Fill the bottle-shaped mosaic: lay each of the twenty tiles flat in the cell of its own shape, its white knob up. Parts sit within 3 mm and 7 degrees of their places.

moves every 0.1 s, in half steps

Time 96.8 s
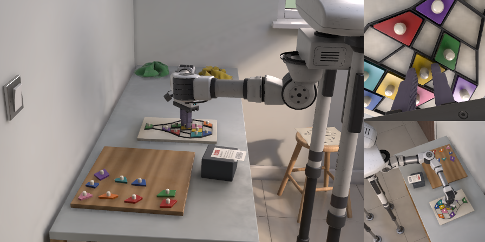C522 R508703745501600500436501577021e507629657

R500476500
R499466496
R496462488500502500500
R490464469500510500500
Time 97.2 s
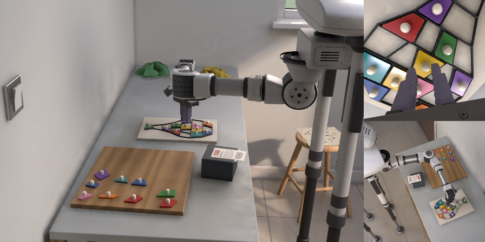C522 R507696744500600500437501577021e506625655

R484470448500518500505
R474478423500524500500
R469484405500530500500
R465492393500532500500e494494394
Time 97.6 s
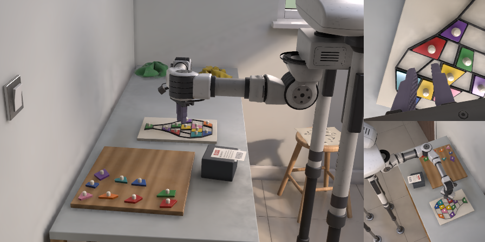C522 R502691728500600500451500587024e504622639

R461496387500534500500e502498389
R462498383498536499500e511500389
R462500383498538499500e516498391
R462500383500538500500e524496394
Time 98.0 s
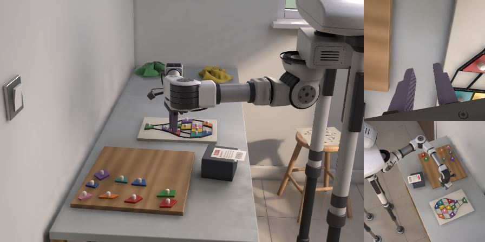C522 R494690703500600500477500597026e506621614

R462500383500536500500e532490395
R462500383498536499500e535492404
R462500383498536499500
R462502383500536500500
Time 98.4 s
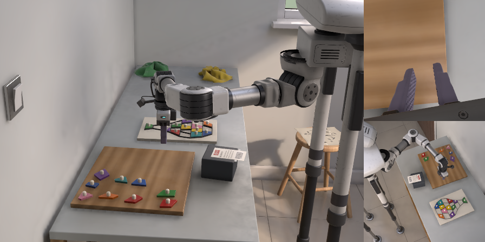C522 R486690677500600500504500600026e514620593

R460502383500536500500
R460500383498538499500
R462500383498538499500
R463502386500536500500
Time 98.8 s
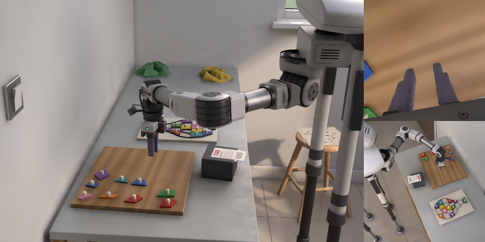C522 R478690651501600500532500595026e525618576

R463502388500536500500
R467502400500532500500e542506457
R474502417499526502500
R482502443499518502500
